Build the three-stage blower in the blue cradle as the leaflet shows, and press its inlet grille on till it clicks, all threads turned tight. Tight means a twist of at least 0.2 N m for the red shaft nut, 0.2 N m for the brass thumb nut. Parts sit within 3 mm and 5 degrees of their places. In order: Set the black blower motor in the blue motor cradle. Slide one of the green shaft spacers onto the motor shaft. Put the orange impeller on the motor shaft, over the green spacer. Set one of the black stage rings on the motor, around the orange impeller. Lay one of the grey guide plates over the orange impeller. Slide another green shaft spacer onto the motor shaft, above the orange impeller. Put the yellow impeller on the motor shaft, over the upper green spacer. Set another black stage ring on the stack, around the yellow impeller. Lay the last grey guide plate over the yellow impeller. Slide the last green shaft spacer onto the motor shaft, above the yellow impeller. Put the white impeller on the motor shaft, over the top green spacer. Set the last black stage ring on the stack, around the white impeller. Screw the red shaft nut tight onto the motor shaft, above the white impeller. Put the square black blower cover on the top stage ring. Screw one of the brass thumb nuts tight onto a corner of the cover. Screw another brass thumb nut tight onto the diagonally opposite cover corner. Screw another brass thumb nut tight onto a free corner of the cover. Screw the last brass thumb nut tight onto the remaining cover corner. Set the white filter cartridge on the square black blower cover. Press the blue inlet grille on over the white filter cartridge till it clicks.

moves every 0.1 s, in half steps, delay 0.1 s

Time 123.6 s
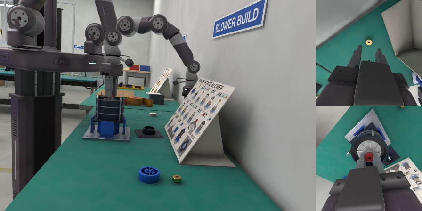C511 R456542494501600500537499593025e424423492 L546565560500600500444500417043e497458563

hold
hold
hold
hold
hold
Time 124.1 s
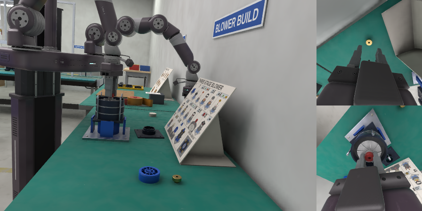C511 R456542494501600500537499593025e424423492 L546565560500600500444500417043e497458563

R498500501500548500500
R498500501502596499500
R497502500502612499500
R497502500502614499500
R497502500502616499500
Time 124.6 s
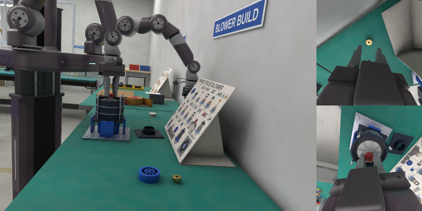C511 R456542494501600500586499551025e424423492 L546565560500600500444500417043e497458563

R497502500502616499500
R497502500502616499500
R497502500502616499500
R497502500502616499500
R498502501502616499500
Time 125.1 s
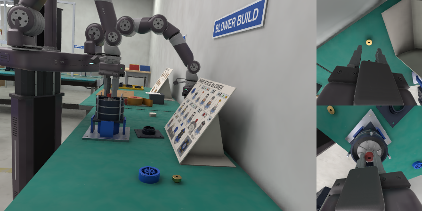C511 R456542494501600500585499447025e424423492 L546565560500600500444500417043e497458563

R498502501502614499500
R498502501502614499500
R498502501502616499500
R498502501502616499500
R498502501502616499500
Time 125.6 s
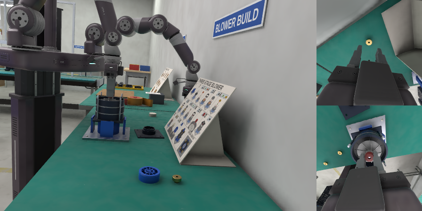C511 R456542494500600500494500400025e424423493 L546565560500600500444500417043e497458563

R498502501502616499500
R498502501502616499500
R498502501502616499500
R498502501502616499500
R498502501500614497500
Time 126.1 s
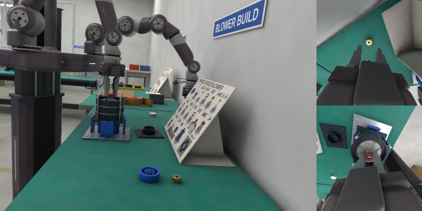C511 R456542494500600500409500458025e424423493 L546565560500600500444500417043e497458563

R498502501500616497500
R498502501502616499500
R498502501502614499500
R498502501500616497500
R498502501500616497500
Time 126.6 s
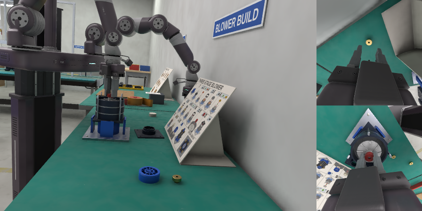C511 R456542494500600500420500560025e424423493 L546565560500600500444500417043e497458563

R498502501502608499500
R498502501502568499500
R498502501502524499500
hold
hold
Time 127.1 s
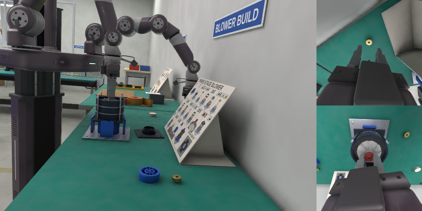C511 R456543494500600500471500596025e424423492 L546565560500600500444500417043e497458563

R497500500500450500510
R497500500500400500500
R497500500502382499500
R497498500502382499500
R496498498500382500500
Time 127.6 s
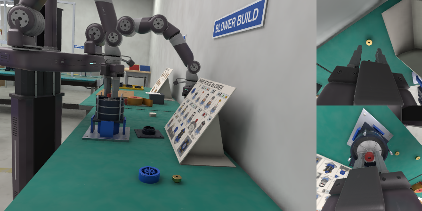C511 R456543495501600500416500554035e424423492 L546565560500600500444500417043e497458563

R496498498499382498500
R497498500500380500500
R497498500500380500500
R497500500500380500500
R497500500500382500500
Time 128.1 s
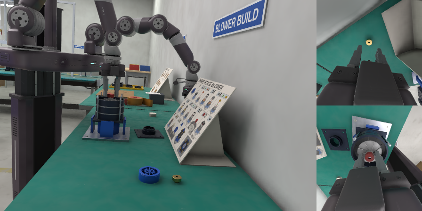C511 R456543494501600501414501449035e423423492 L546565560500600500444500417043e497458563

R497498500500380500500
R497498500499380498500
R497498500499380498500
R497498500498380501500
R499498498498380501500
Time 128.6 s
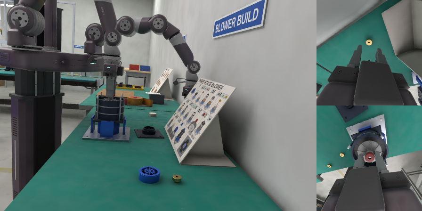C511 R456543495501600501509501400035e423423492 L546565560500600500444500417043e497458563

R499500498500380500500
R497500500499380498500
R497498500499382498500
R497498500500382500500
R496498498500382500500
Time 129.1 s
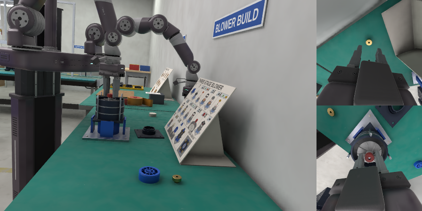C511 R456543495501600500594499465035e423423493 L546565560500600500444500417043e497458563

R496498498499382498500
R499498498499382498500
R497500500500380500500
R497500500500382500500
R497498500499382498500
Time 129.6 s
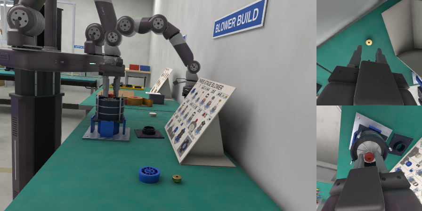C511 R456543494501600501572499569035e423423492 L546565560500600500444500417043e497458563

R497498500499388498500
R497498500500432500500
R499498498500476500500
hold
hold
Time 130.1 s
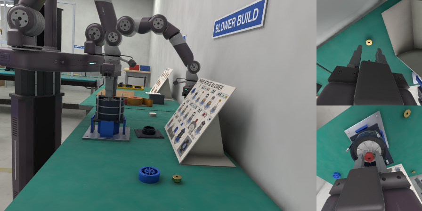C511 R456543494501600500516500599035e423423492 L546565560500600500444500417043e497458563

R497500500500550500465
R497500500500600500500
R497498500502618499500
R497498500502620499500
R498498501500618500500
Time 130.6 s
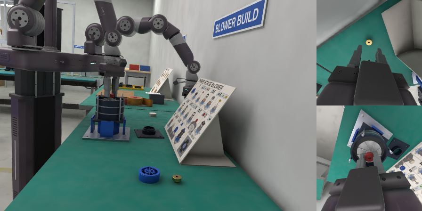C511 R456543494501600500575499566026e423423492 L546565560500600500444500417043e497458563

R498498501500620500500
R498498501502618499500
R498498501502620499500
R498498501502620499500
R498498501502620499500
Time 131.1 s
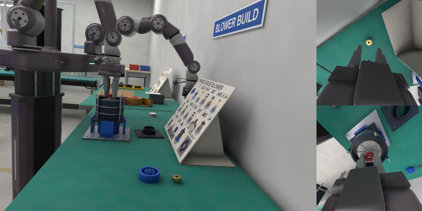C511 R456543494501600500592499460026e423423493 L546565560500600500444500417043e497458563

R498498501502618499500e507498499 Le498502501
R498498501502620499500
R498498501502618499500
R500498500502618499500
R500498500502618499500
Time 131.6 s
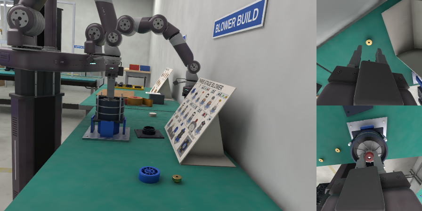C511 R456543494500600500504500400026e424423493 L546565560500600500444500417043e497458563

R500498500500620497500
R500498500500620497500
R500498500500620497500
R500498500502620499500
R499498498500618497500
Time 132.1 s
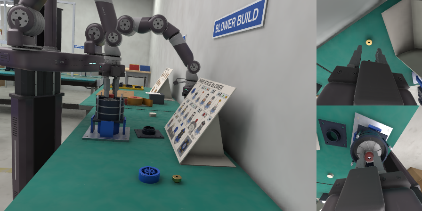C511 R456543494500600500412500453026e424423493 L546565560500600500444500417043e497458563

R499498498500618497500
R499498498500618497500
R499498498500618497500
R497498500500618497500
R497498500500620497500
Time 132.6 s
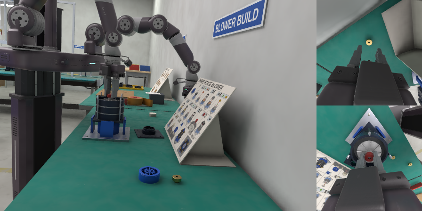C511 R456543494500600500419500558026e424423492 L546565560500600500444500417043e497458563

R497498500502612499500
R497498500500568500500
hold
R497498500500504500500
hold
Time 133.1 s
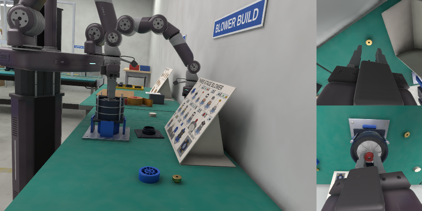C511 R456543494501600500470500595026e424423492 L546565560500600500444500417043e497458563

R497498500500492500510
R497498500500450500509
R497498500499406498500
R497498500499386498500
R497500500500380500500
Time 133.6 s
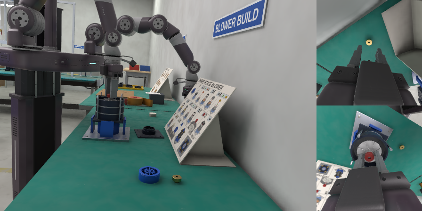C511 R456543495501600500430501572035e424423493 L546565560500600500444500417043e497458563

R496500498500382500500
R496498498500382500500
R497498500500380500500
R497498500498380501500
R497498500498380501500
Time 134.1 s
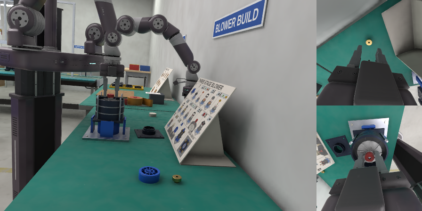C511 R456543494501600501405501469035e424423492 L546565560500600500444500417043e497458563

R497498500500380500500
R499500498500382500500
R499500498500384500500
R497498500500382500500
R497498500499382498500
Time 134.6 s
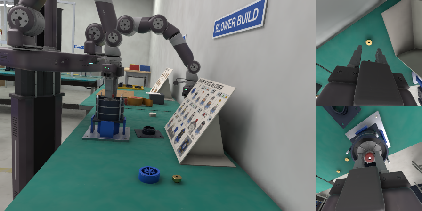C511 R456543494501600501487501401035e424424492 L546565560500600500444500417043e497458563

R497498500499380498500
R497498500500382500500
R497498500500380500500
R496498498499382498500
R496498498499382498500
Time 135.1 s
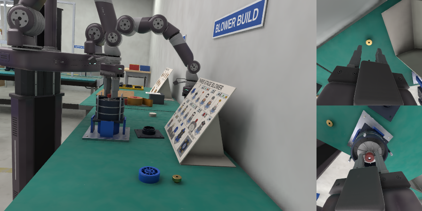C511 R456543495501600501583500445035e424423492 L546565560500600500444500417043e497458563

R497500500498380501500
R499500498498380501500
R499498498499382498500
R497498500499384498500
R497498500500382500500
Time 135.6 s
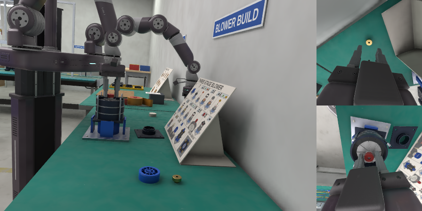C511 R456543494501600500586499551035e424423492 L546565560500600500444500417043e497458563

R497498500500382500500
R497498500500390500500
R497498500500432500500
R497498500500474500500
hold
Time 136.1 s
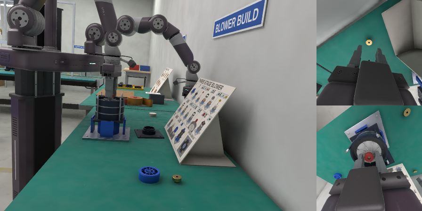C511 R456543495501600500517500599035e424423493 L546565560500600500444500417043e497458563

hold
R497500500502550499465
R499500498502600499500
R499498498500618500500
R498498501500620500500
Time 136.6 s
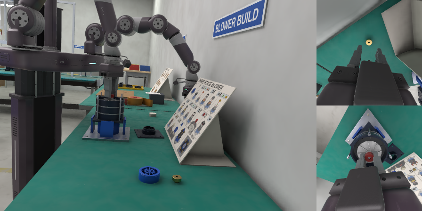C511 R456543494501600501560499580026e424423492 L546565560500600500444500417043e497458563

R497498500500618500500
R498498501500618500500
R498498501500618500500
R498498501502618499500
R498498501502618499500
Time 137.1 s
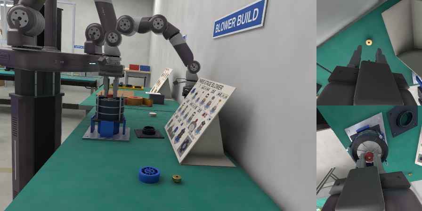C511 R456543494501600500598499481026e424423493 L546565560500600500444500417043e497458563

R498498501502618499500
R498498501502618499500
R498498501502618499500
R498498501502618499500
R498498501502620499500
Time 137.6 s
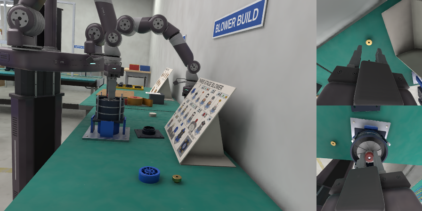C511 R456543494500600500526500403026e424424493 L546565560500600500444500417043e497458563

R498498501502618499500
R498498501502618499500
R498498501502620499500
R498498501502620499500
R498498501500620497500
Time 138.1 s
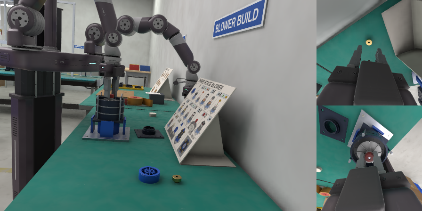C511 R456543494500600500425500434026e424424493 L546565560500600500444500417043e497458563

R498498501500620497500e507496499 Le500504500
R498498501502616499500
R498498501502618499500
R498498501500618497500
R497498500500620497500
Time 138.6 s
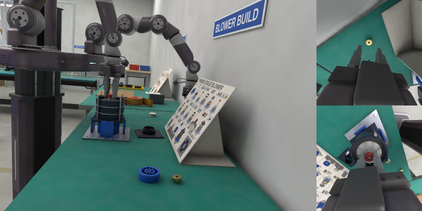C511 R456543494500600500408500539026e425423493 L546565560500600500444500417043e497458563

R497498500500620497500
R497498500502610499500
R497498500502568499500
R498498501499524498500
hold
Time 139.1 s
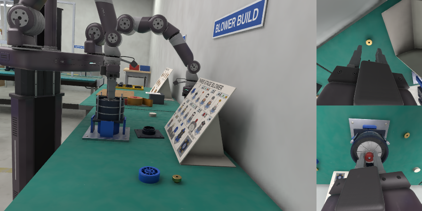C511 R456543494501600500471500596026e425423492 L546565560500600500444500417043e497458563

hold
R497498500500450500510
R497498500500400500500
R497498500500380500500
R497500500500380500500
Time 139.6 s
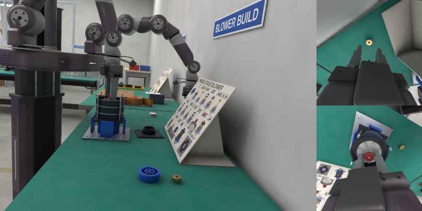C511 R456543495500600500431500572036e425423493 L546565560500600500444500417043e497458563

R498500497500382500500
R498498497500382500500
R497498500500384500500
R497498500500382500500
R497498500500380500500
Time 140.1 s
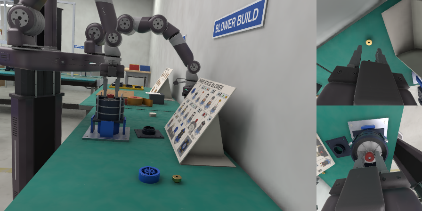C511 R456543494501600500404501470036e425423493 L546565560500600500444500417043e497458563

R497498500500382500500
R497500500500384500500
R497500500500382500500
R497498500500380500500
R497498500500380500500
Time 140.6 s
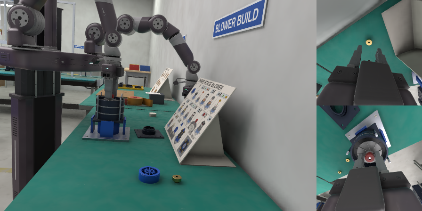C511 R456543495501600500484501401036e425423493 L546565560500600500444500417043e497458563

R497498500499382498500
R497498500499382498500
R496498498500384500500
R498500497498382501500
R499500498497382500500
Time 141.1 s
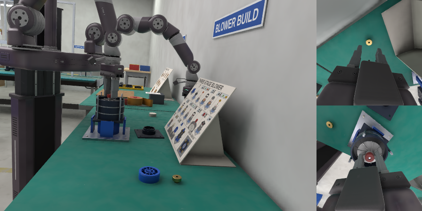C511 R456543494501600501581500442036e424423492 L546565560500600500444500417043e497458563

R497498500499390498500
R497498500500432500500
R497498500500476500500
hold
hold
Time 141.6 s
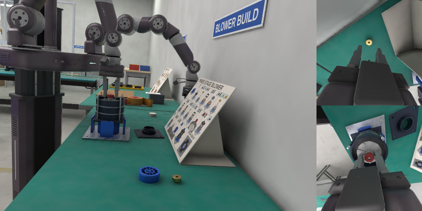C511 R456543494501600500600499503036e424423493 L546565560500600500444500417043e497458563

R497500500500548500464
R497500500500596500500
R499498498502612499500
R497498500502612499500
R497498500502614499500
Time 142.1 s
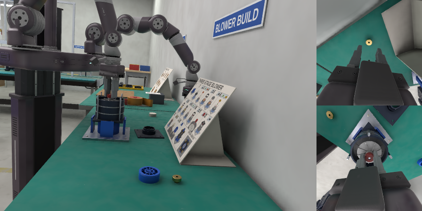C511 R456543494501600500580500441026e424423493 L546565560500600500444500417043e497458563

R497498500500616500500
R497498500500614500500
R497498500502614499500
R497498500502614499500
R497498500502614499500
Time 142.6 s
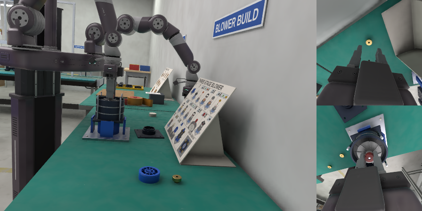C511 R456543494501600500486500401026e424423493 L546565560500600500444500417043e497458563

R497500500502616499500
R497500500502614499500
R498500501502612499500
R498500501502610499500
R498498501502584499500
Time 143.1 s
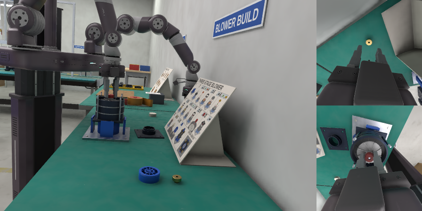C511 R456543494501600500406501465026e424424493 L546565560500600500444500417043e497458563

R498498501502554499500
R497498500500490500500
hold
hold
hold
